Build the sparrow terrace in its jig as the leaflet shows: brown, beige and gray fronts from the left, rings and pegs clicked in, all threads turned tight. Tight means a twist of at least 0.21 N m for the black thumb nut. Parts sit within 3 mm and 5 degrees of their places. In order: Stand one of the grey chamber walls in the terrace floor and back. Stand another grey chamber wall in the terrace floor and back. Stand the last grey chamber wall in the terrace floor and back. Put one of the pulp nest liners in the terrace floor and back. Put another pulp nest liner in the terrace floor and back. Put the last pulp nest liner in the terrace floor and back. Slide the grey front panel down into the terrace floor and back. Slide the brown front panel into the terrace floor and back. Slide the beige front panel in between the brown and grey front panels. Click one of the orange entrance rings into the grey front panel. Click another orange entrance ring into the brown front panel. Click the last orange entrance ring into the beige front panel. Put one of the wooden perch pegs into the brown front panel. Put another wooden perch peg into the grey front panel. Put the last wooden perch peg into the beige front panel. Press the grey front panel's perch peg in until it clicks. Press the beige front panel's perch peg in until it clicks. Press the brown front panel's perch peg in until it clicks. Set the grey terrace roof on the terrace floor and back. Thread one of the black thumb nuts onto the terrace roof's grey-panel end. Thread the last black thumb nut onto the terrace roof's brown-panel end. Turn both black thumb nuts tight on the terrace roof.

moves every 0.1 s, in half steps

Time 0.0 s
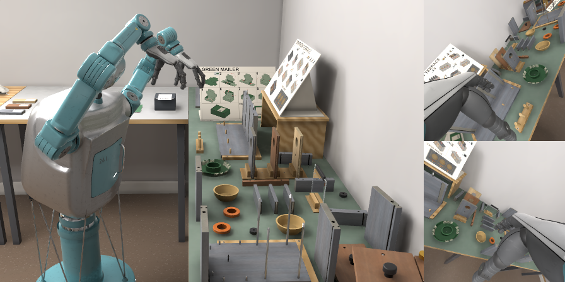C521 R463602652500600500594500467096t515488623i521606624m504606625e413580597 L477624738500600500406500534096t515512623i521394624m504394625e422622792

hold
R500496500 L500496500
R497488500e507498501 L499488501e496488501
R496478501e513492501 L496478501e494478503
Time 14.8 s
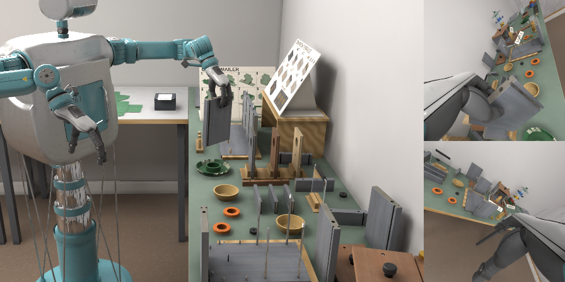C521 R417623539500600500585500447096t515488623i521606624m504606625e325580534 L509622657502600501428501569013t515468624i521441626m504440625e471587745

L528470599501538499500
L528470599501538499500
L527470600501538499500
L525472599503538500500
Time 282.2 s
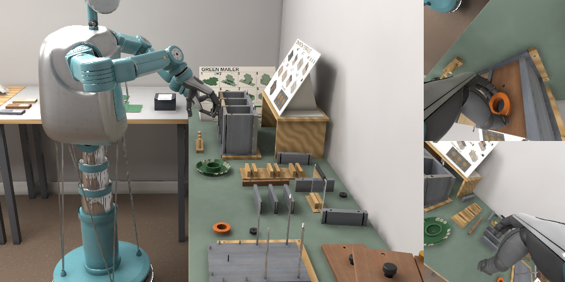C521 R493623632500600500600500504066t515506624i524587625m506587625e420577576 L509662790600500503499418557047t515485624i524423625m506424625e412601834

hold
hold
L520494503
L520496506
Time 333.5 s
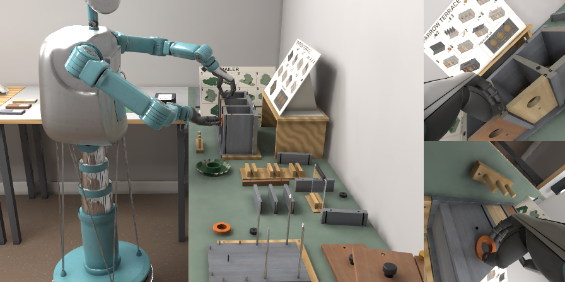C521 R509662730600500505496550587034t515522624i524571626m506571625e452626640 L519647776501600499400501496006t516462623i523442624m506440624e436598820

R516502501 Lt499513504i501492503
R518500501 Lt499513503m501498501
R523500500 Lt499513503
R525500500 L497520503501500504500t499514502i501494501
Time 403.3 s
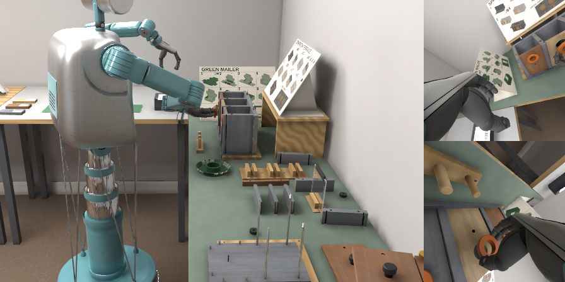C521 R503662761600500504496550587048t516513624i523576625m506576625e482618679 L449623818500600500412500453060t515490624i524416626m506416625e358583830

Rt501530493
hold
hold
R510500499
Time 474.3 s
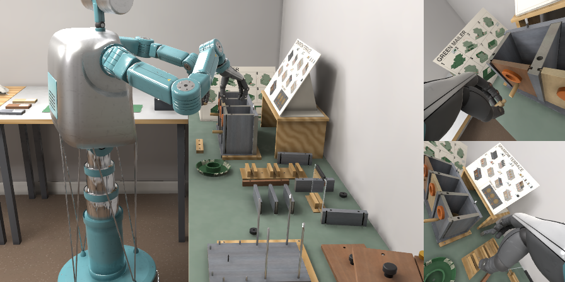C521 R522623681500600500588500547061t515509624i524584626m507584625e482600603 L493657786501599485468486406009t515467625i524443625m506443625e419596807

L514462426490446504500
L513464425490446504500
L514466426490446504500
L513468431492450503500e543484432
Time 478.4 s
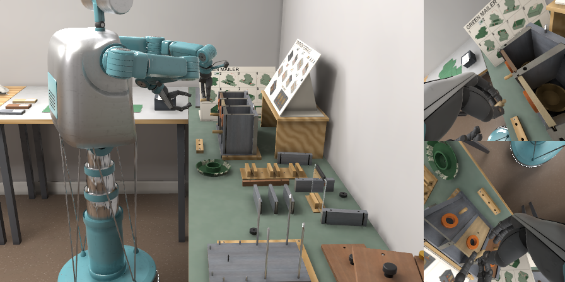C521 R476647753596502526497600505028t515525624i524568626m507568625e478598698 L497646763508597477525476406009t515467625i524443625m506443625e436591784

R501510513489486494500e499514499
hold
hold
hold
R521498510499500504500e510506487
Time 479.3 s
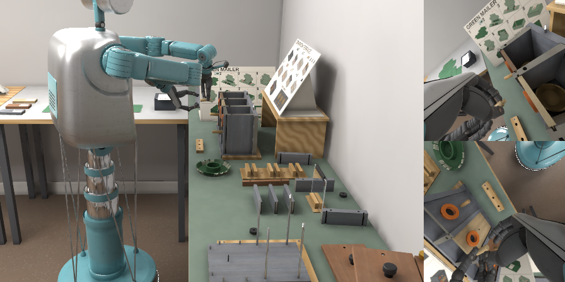C521 R485647758595507529493600500028t515525624i524568626m507568625e480603693 L497646763508597477525476406009t515467625i524443625m506443625e436591784

R528500509e504514487
R524502507500500500500e503512492
R520502506e501512493
R513502504
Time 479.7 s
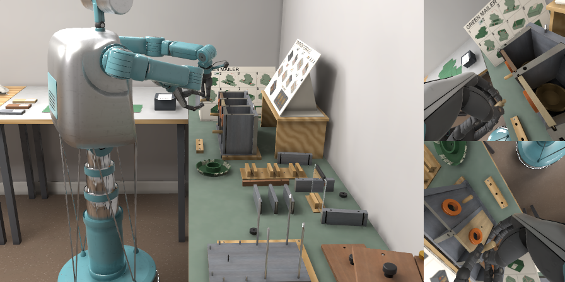C521 R490648760595507529493600499028t515525624i524568626m507568625e481606691 L497646763508597477525476406009t515467625i524443625m506443625e436591784

Lt502488497i498506498
hold
hold
hold
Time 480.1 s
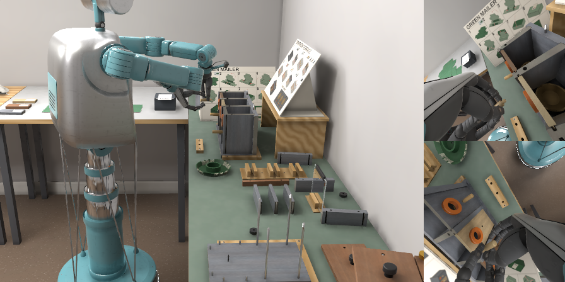C521 R491648760595507529493600500028t515525624i524568626m507568625e481606690 L497646763508597477525476406009t515467625i523443625m506443625e436591784

Rt500503500i500496500m500497500
Rt500505500i500494500m500495500
Rt500505500i500494500m500495500
Rt500505500i500494500m500495500
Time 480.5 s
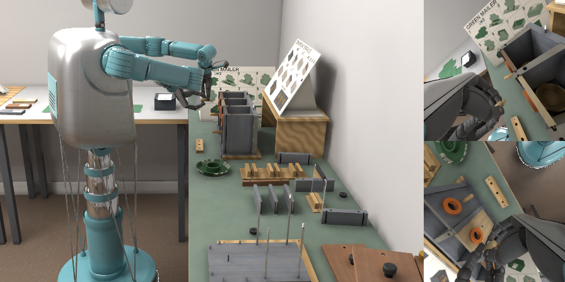C521 R491648760595507529493600500019t515530624i524563626m506563625e481606690 L497646763508597477525476406009t515467625i523443625m506443625e436591784

Rt500504500i500494500m500495500
Rt500504500i500494500m500495500
Rt500504500i500494500m500495500
Rt500504500i500493500m500494500
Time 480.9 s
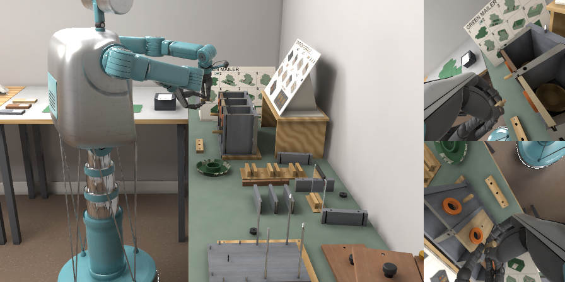C521 R491648760595507529493600500009t516534625i524557626m507558626e481606690 L497646763508597477525476406009t515467625i523443625m506443625e436591784

Ri500499499m500494499
Rt499500500i499500499m500493499
Rt500504498i499495498m500497498
Rt500510497i498492498m499495497
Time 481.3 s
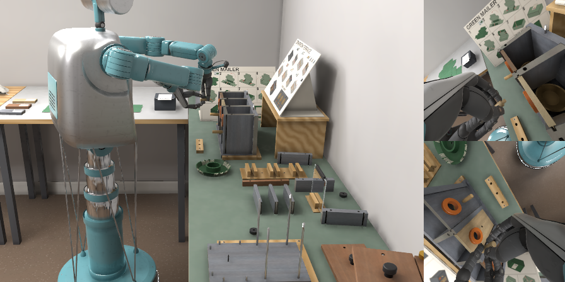C521 R491648760595507530492600500008t515533625i524555626m507557626e481606691 L497646763508597477525476406009t515467625i523443625m506443625e436591784

Rt501514496i498490498m499494496
Rt501511497i498493498m499494497
Ri498492498
Ri498492497 Lt500489496
Rm500493497
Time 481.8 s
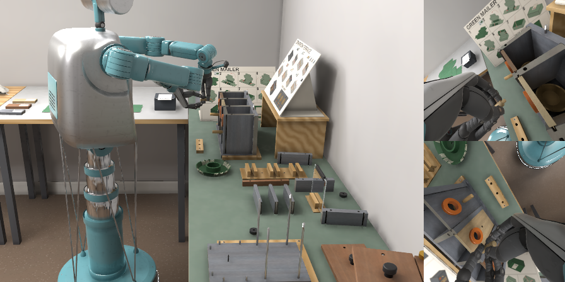C521 R491648760595507529492600500006t515535624i524554627m506557626e481606690 L497646763508597477525476406009t515467625i523443625m506443625e436591784

Rt501511497
hold
hold
Rt502512496 Lt500494499i500503499m500502499
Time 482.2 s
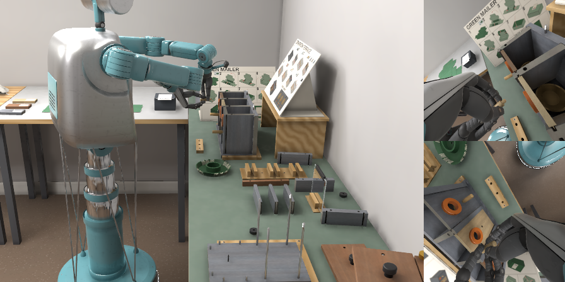C521 R491648760595507529492600500006t515535624i524554626m507557626e481606690 L497646763508597477525476406009t515467624i523443625m506443625e436591784

Rm499492496 Lt500500501i500499500m500501500
Ri498492497 Lt500501500m500499500
Lt500501499i500498500m500498500
Lt500502499i500498500m500497500
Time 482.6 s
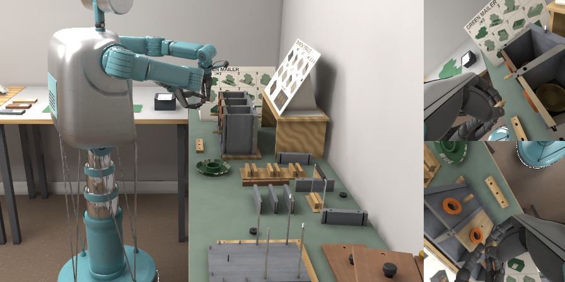C521 R491648760595507529492600500005t515536624i525554626m507557626e481606690 L497646763508597477525476406012t514469625i523442625m506443624e436591784

Rt501512496 Lt500503500i500497500m500496501
Rt502513496i497491497m499492496 Lt500507500i500491500m500488501
Lt501505500m500487501
Lm500486501
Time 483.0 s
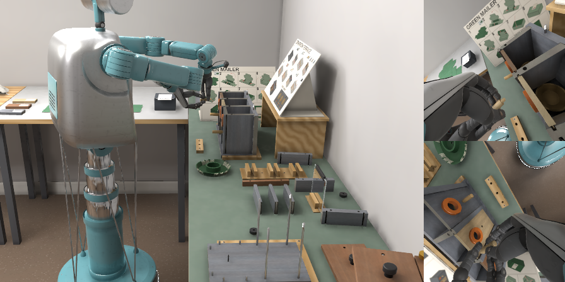C521 R491648760595507530493600500005t514536624i524554626m506557626e481606691 L497646762508597477525476406024t515474624i523434625m506436624e436591784

hold
Lm500500501
Lm500504500
L500488503
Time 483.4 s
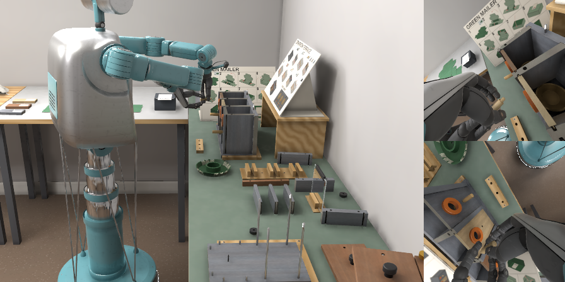C521 R491648760595507529493600500005t515535624i524554626m506556625e481606691 L497646763508597477525476406029t515475624i524432625m506429625e436591784

L499468507e494470511
L497454511e494452514
L494448514e494448514
L494446514e493450513
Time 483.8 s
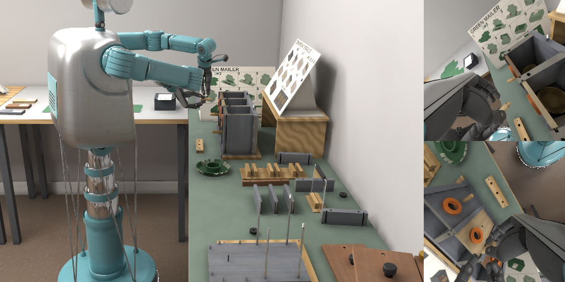C521 R491648760595507529493600500005t515535624i524554626m506556625e481606690 L496638765508597477525476406029t515475624i524432625m506431625e435584786

L493446516500502500500e491450514
L479456530501514499500e474452540
L459470549506532497500
L442484566508548497500
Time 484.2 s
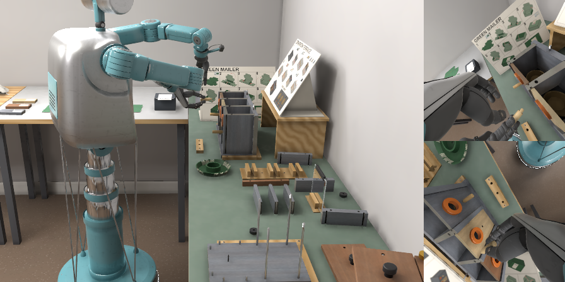C521 R491648760595507529493600500005t515535624i524554626m506556625e481606690 L493629769507597478518477404029t515475624i524432625m506431625e430574794

L435492573511554497500
L433492575511556497500
L432490573511558497500
L431490572510558499500e394488578
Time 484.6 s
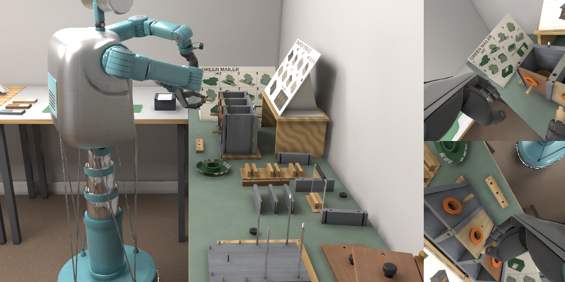C521 R491648760595507530493600500005t515535624i524554626m506556625e481606690 L478627787502599484474486405029t515475624i524432625m506431625e411572814

L431492572510556499500e385496569
L432492573511556497500e378512562
L432490573511556497500
L432490573510556499500
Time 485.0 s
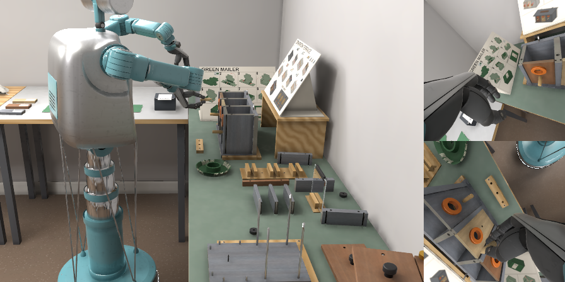C521 R491648760595507530493600500005t515535624i524554626m506556625e481607690 L463625802499600492437494423029t515475624i524432625m506431625e386574827

L433490572510556499500
L442492564508548497500
L455494551508538497500
L470498532504524499500
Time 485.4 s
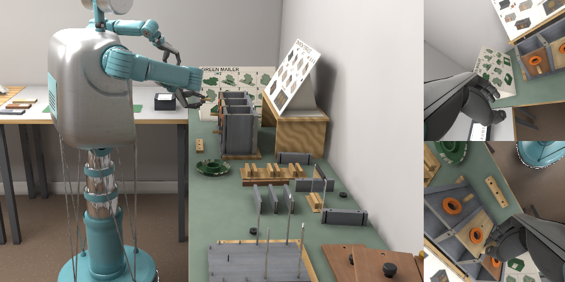C521 R491648760595507530493600500005t515535624i524554626m506556625e481606690 L451623816500600499414500448029t515475624i524432625m506431625e361578830

L486500514503512500500
hold
hold
hold
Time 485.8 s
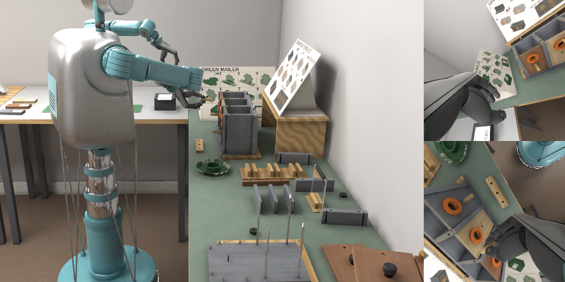C521 R491648760595507529493600500005t515535624i524554626m506556625e481606690 L449623818500600501412500453029t515475624i524432625m506431625e358579829

hold
R500516500511506500500t504514495m500494497e493526493
R501536501523512500500e484550487
R503554500533518501500e477566483
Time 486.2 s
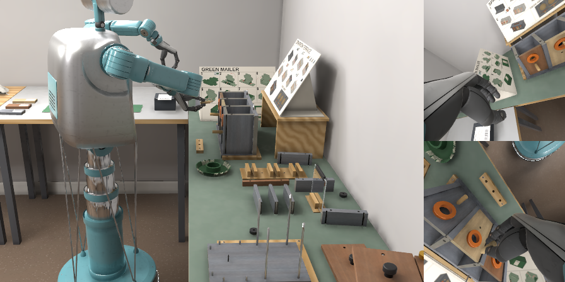C521 R491651760596505526493599508005t515535624i524554626m506556625e480611689 L449623818500600501412500453029t515475624i524432625m506431625e358578829

R503564500538522501500e470574482
R503580500535520501500e462580479
R503588500527514499500e452584477
R508580500514506500500e456566479
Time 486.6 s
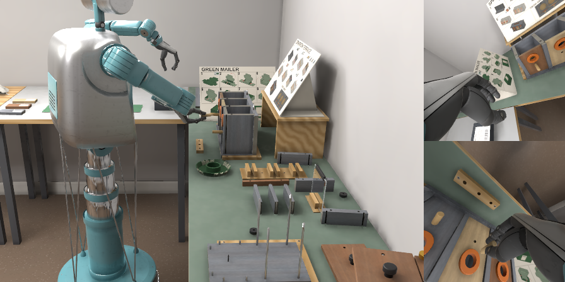C521 R492669760599501512495594533005t515535624i524554626m507556625e472628685 L449623818500600501412500453029t515475624i524432625m506431625e358579829

R518562501e473536487
R530534501
R533514501
R523502500
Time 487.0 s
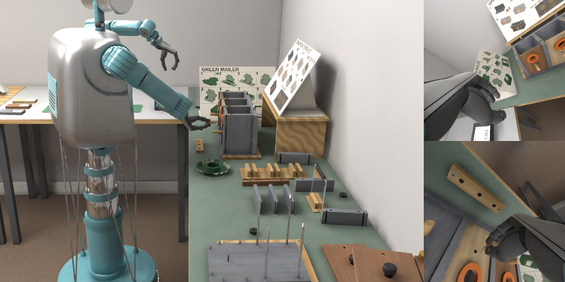C521 R497675760599501512495594534005t515535624i524554626m507556625e469632683 L449623818500600501412500453029t515475624i524432625m506431625e358578829

R508500500500500500500
hold
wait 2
R503498497500502503500
R508494494500504508500
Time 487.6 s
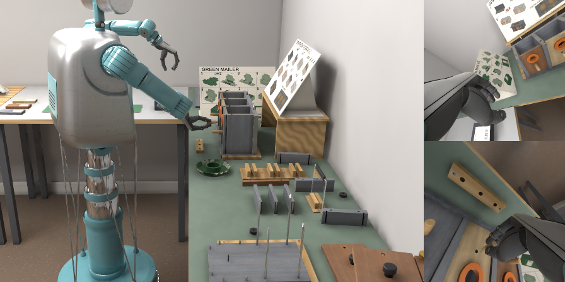C521 R499675760599502511494594534005t515535624i524554626m507556625e469632683 L449623818500600501412500453029t515475624i524432625m506431625e358578829

R513494493500504511500
R513496493499504510500
R511500497499504507500
R508502503
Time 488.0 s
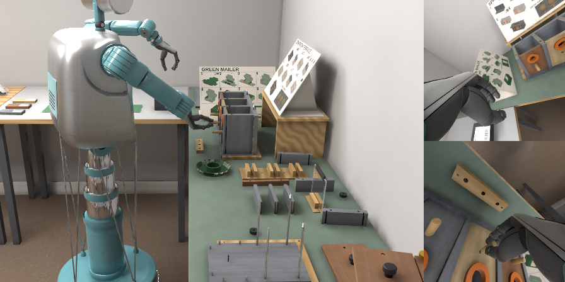C521 R501675758599508509489594534005t515535624i524554626m507556625e471631682 L449623818500600501412500453029t515475624i524432625m506431625e358578829

R506502506
R507502504
hold
R506500500
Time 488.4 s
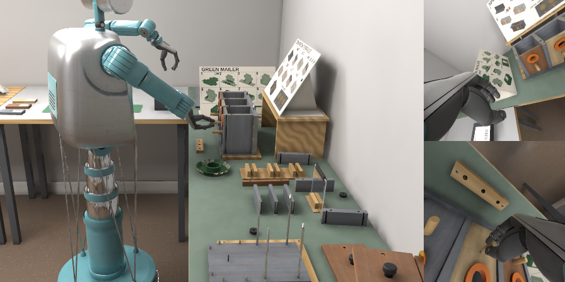C521 R502675759599509508489593534005t515535624i524554626m507556625e471630683 L449623818500600501412500453029t515475624i524432625m506431625e358578829

R506500500
R507500499
hold
hold
R501500501
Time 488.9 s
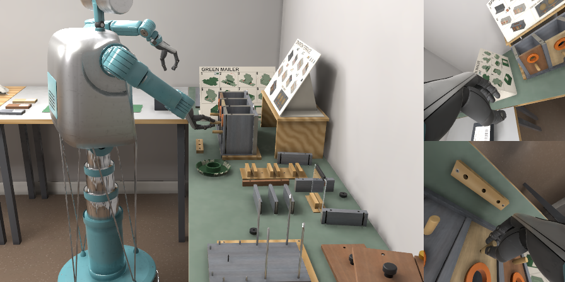C521 R503675759599509508489593534004t515536624i524554626m506556625e471630683 L449623818500600501412500453029t515475624i524432625m506431625e358578829

R499500501
R497500500
R496500499500500503500
R497500500500500506500
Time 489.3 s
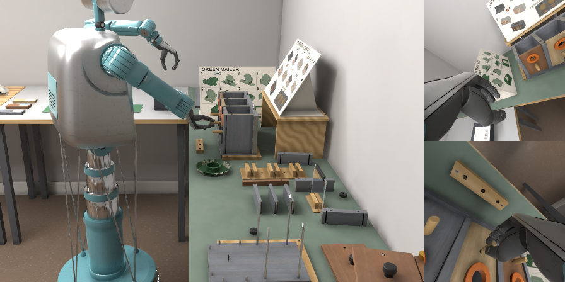C521 R502675759599510508488593534005t515535624i524554626m506556625e471630683 L449623818500600501412500453029t515475624i524432625m506431625e358578829

R500500500500500506500
R503500500
R503500500
R503500500
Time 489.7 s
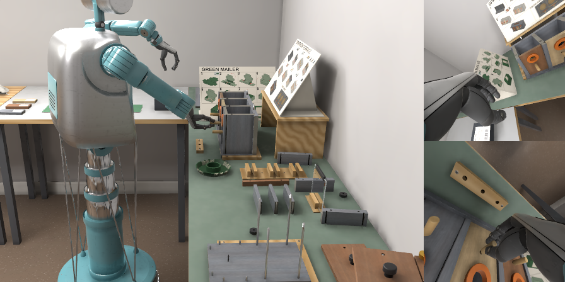C521 R503675759599512508486593534005t515535624i524554626m506556625e471630683 L449623818500600501412500453029t515475624i524432625m506431625e358578829

R504500501
R506500500
hold
R504500499
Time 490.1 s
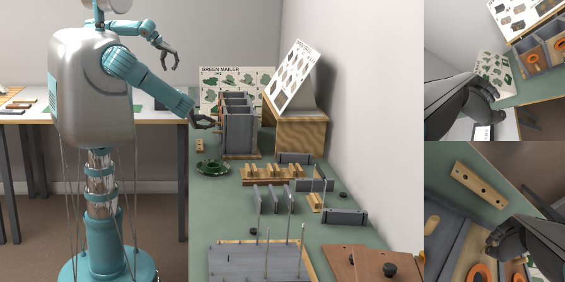C521 R503675759599512508486593534004t515535624i524554626m506556625e472630683 L449623818500600501412500453029t515475624i524432625m506431625e358578829

hold
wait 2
R506500500
Rt502513496i498490496m499495498
R508498500
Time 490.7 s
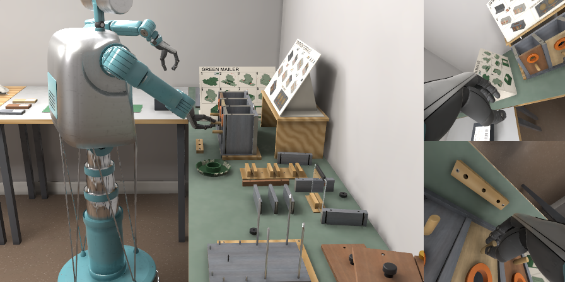C521 R503675759599512508486593534004t515535624i524554626m506556625e472630682 L449623818500600501412500453029t515475624i524432625m506431625e358578829

R508498500
R508500500
R508502500
hold
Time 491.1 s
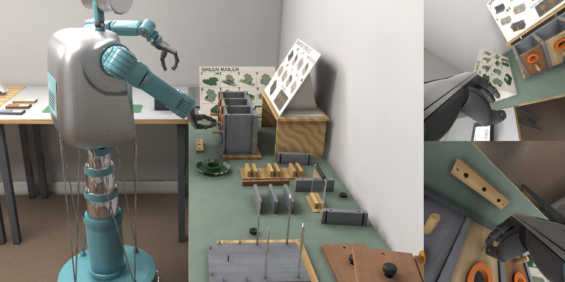C521 R504675759599512509486593534003t515536624i525552626m506556625e472630683 L449623818500600501412500453029t515475624i524432625m506431625e358578829

hold
hold
R507500499
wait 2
R506500500t502507498i499497499m500497499
R503500500t500499500i500499500m500499500
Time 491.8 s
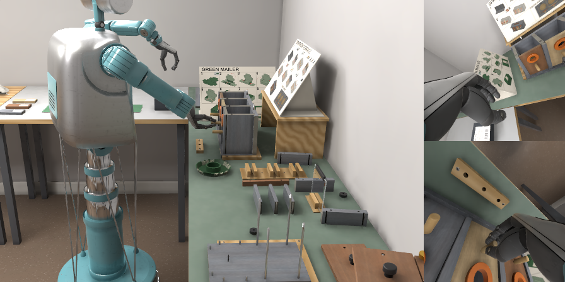C521 R504675760599512509486593534004t515536624i525552626m506557626e472630683 L449623818500600501412500453029t515475624i524432625m506431625e358578829

Ri500501500m500501500
R501500499t500498500i500501500m500502500
Rt500498500i500502500m500503500
R500500500t500497500i500503500m500503500
Rt500492500i499514499m500508499
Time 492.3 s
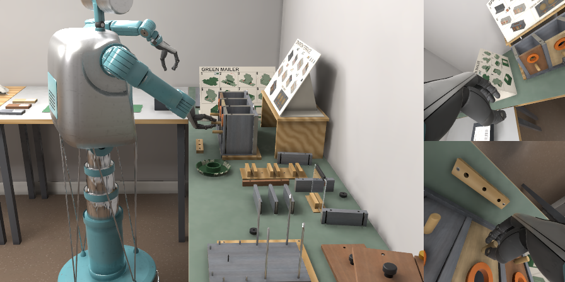C521 R504675759599512508486593534009t514533624i525555626m506560626e472630683 L449623818500600501412500453029t515475624i524432625m506431625e358578829

Rt501490500i499517499m500511499
Rt501493500i499513499m501508499
Ri499505500m501504500
hold
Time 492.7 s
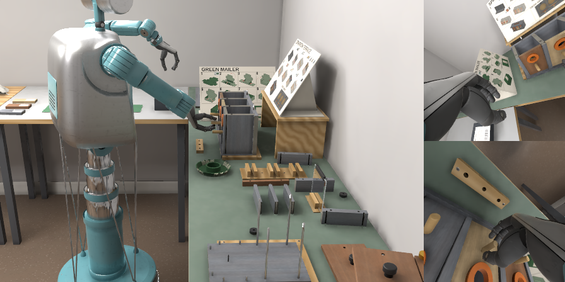C521 R504675759599512508486593534031t515524624i524570625m506569625e472630683 L449623818500600501412500453029t515475624i524432625m506431625e358578829

hold
R480500500
R462500499
R446500497
R443500497
